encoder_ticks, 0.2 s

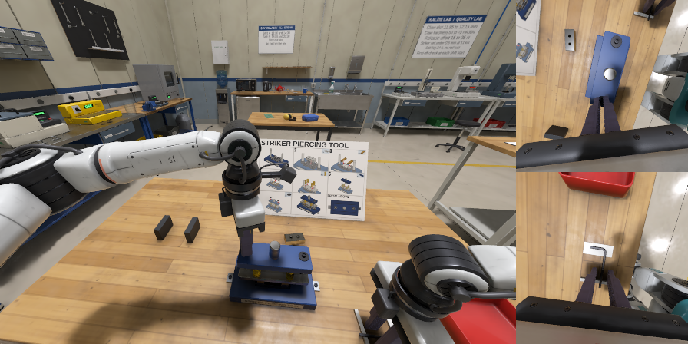R joints 107 57 -122 133 -96 71 -17, 323 -226 15, 0 0 -100, -100 -2 0, 26. L joints 94 25 -82 103 -84 99 -168, 412 66 143, 0 0 -100, -92 -38 0, 9. Torso joints 387. Base. Camera 160 10 500, 86 9 -51, 11 -99 0
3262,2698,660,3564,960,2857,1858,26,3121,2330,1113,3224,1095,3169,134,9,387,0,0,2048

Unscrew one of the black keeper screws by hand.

3267,2700,663,3565,965,2860,1857,26,3121,2330,1113,3225,1095,3169,140,0,387,0,0,2048
